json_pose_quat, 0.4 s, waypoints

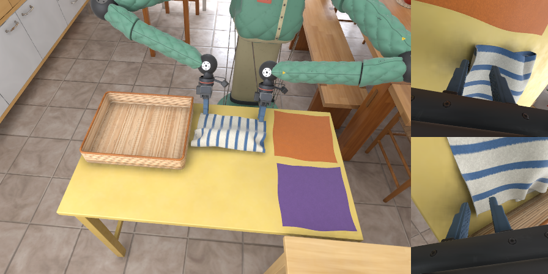R 561 -267 33, 50 3 -86, 86 0 50, 32. L 577 -14 34, 50 -3 -86, 86 0 50, 35. Base. Camera 1398 -185 943, -60 -6 -80, -11 99 1
{"right": {"position": [0.561, -0.267, 0.033], "rotation": [0.173, 0.679, 0.687, 0.195], "gripper": 0.032}, "left": {"position": [0.577, -0.014, 0.034], "rotation": [0.195, 0.686, 0.679, 0.174], "gripper": 0.035}, "base": [0.000, 0.000, 0.000]}

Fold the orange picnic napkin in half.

{"right": {"position": [0.539, -0.259, 0.094], "rotation": [0.089, 0.699, 0.701, 0.112], "gripper": 0.037}, "left": {"position": [0.554, -0.010, 0.087], "rotation": [0.131, 0.699, 0.695, 0.108], "gripper": 0.037}}
